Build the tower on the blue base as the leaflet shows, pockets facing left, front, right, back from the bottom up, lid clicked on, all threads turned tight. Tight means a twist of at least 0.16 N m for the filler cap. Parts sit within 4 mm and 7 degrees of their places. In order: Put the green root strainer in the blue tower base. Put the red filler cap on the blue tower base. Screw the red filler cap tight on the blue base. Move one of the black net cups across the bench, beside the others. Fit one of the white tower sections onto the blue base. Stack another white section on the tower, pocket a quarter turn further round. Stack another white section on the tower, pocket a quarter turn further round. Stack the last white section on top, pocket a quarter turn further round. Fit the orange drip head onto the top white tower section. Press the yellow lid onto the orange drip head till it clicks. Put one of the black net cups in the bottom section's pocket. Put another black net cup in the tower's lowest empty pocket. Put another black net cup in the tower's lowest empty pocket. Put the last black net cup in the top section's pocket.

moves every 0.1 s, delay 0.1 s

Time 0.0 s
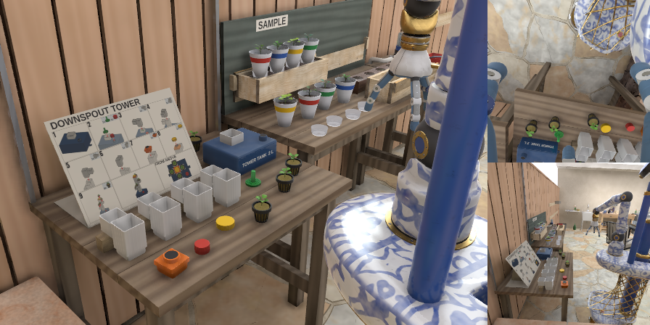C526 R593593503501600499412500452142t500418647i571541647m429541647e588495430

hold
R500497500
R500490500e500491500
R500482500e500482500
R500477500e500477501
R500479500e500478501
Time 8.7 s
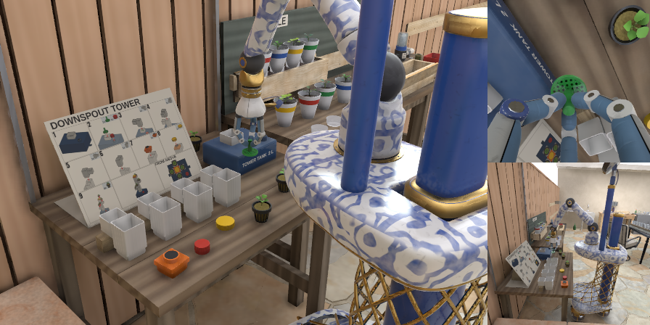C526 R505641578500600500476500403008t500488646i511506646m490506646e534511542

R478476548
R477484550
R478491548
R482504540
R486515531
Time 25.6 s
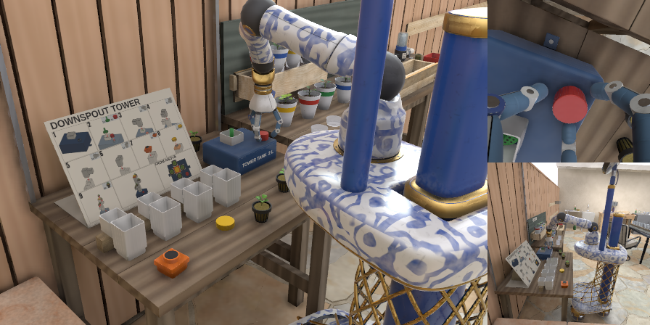C526 R518653614502600501568499426056t500465646i531518646m469518646e510545545

R501499499501444500500t500499500e509488505
R500499498501444500500
R500499499500443500500
R501500499500443500500
R501500500500443500500
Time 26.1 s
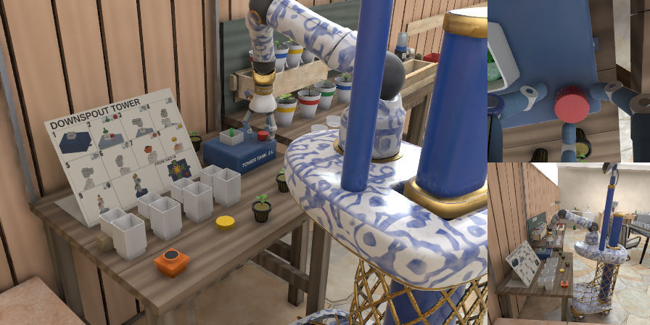C526 R517653613500600502598499518056t500463646i531518646m469518646e515538548

R501500499500444500500
R501499500500444500500
R502499499500443500500
R501499500501443500500
R501500500500443500500e515496509
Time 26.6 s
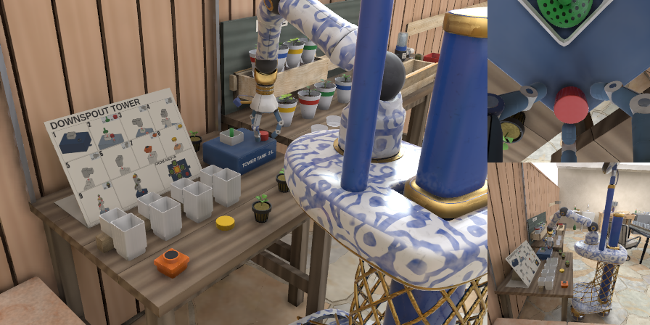C526 R518653613499600501536499593056t500463646i531518646m469518646e524533554

R501500501500444500500
R501500501500444500500
R501499501500444500500
R501499501500443500500
R500500501500443500500
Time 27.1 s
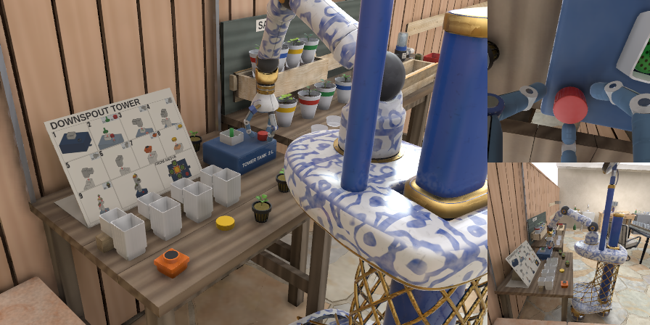C526 R519653613498600499439500580056t500463646i531518646m469518646e533531558

R500500501500443500500
R500500501500444500500
R500499501501444500500
R500499501501444501500e512501506
R499500500500443500500
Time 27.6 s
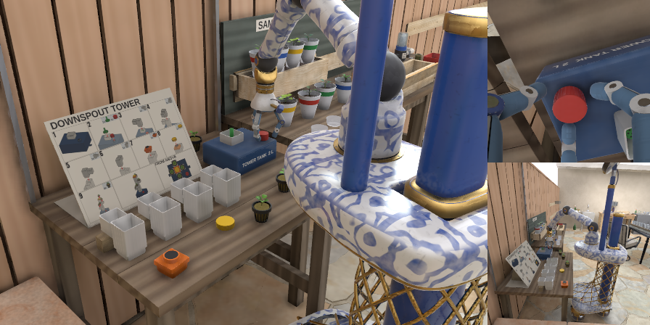C526 R519653614500600498401500490056t500463646i531518646m469518646e541532563

R499500500500443500500
R499500500500444500500
R499500500500444500500
R499500500501444500500
R499499500501445500500
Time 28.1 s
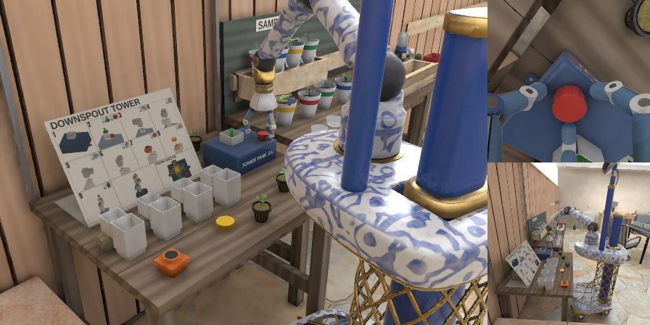C526 R518653614502600498457499410056t500463646i531518646m469518646e548533566

R499499499500449500500
R499500499500459500500
R500500500500470501500
R500500500500483501500
hold
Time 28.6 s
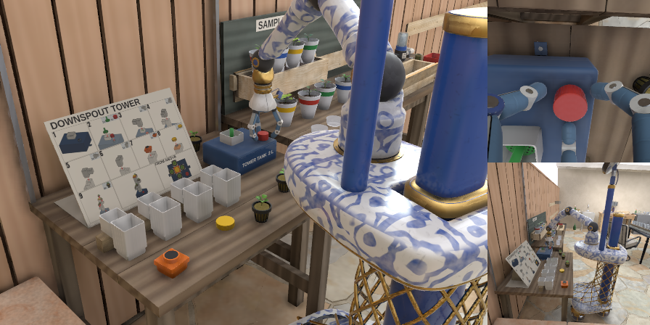C526 R518653614502600500536499407056t500463646i531518646m469518646e554534568

hold
hold
R500500500t500505500i496498500m504497500
R500501500t500511500i491495500m509495500
Rt500511500i490495500m510494500
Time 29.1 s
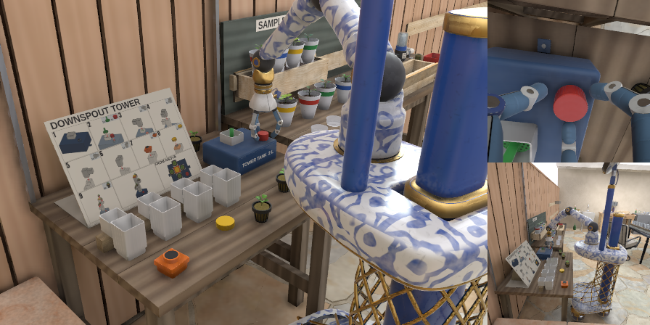C526 R518653614502600500541499409052t500466646i529517646m470517646e555535568

Rt500511500i490495500m510494500
Rt500505500i496497500m505497500
Rt500504498i493495497m506496497
Rt500511494i484490491m515491491
Rt500516492i477487487m521488488
Ri478488488m520489489
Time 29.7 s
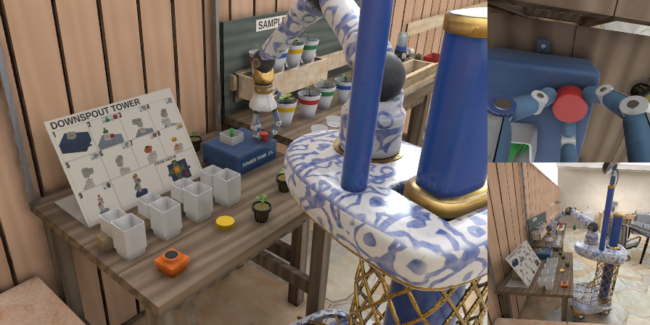C526 R518653614502600500540499409033t500476646i522513646m479512646e555535568

Ri479488488m519490489
R500500500
R500501500500502500500
R500501500500510500500i480487489
R500501500500521500500
R500501500500535500500t500517492i476487487m522488488
R501501500499547500500t500519490i473486484m524486485
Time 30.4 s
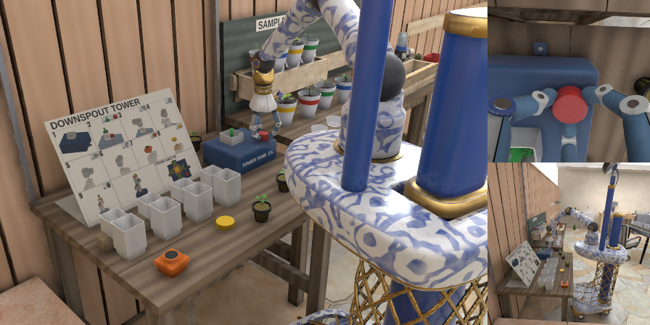C526 R518654614502600500527500404031t500477645i522512646m480512645e554535568

R501501500499553500500t500522488i470485481m526484483
R501501500499555500500
R501501500499556500500t500521489e483498493
R501501499499557500500
R501501499499557499500
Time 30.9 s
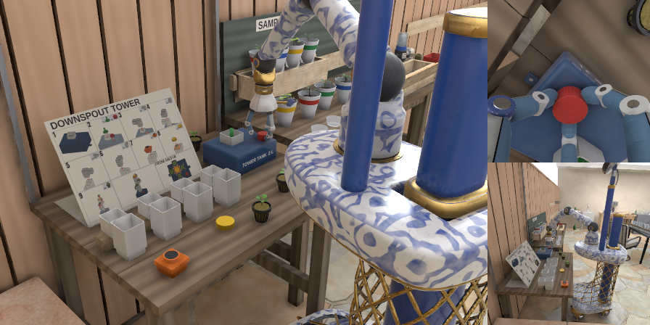C526 R518654614501600498439499421030t500478645i522512645m480512645e547533566

R501501499499557499500
R501501498500557500500
R501501498500557500500
R501501498499556500500
R501501498499556500500
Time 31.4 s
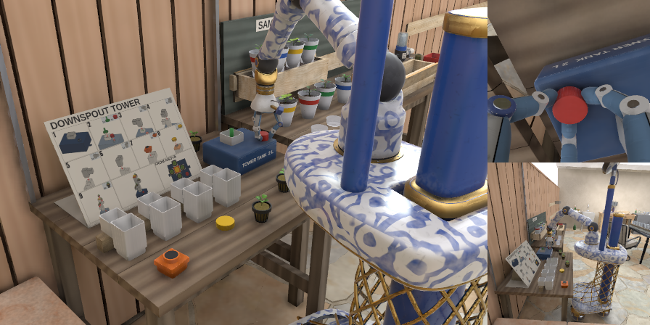C526 R519654614499600499401499511030t500478645i522512645m480512645e539532562

R500501498499557500500
R500501497499557500500
R499502498499556500500
R499502498499556500500
R499501498500557500500i470485481m526483483e480504489
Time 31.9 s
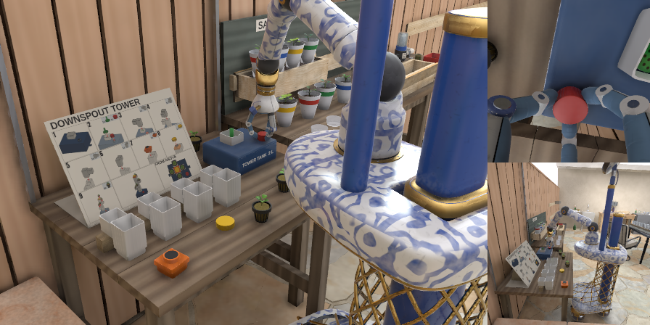C526 R519654613498600500457499590030t500478645i522512645m480512645e532533558

R499502498500557500500
R498502498500556500500
R499502499499556500500
R499502499499557500500
R498502499500557500500
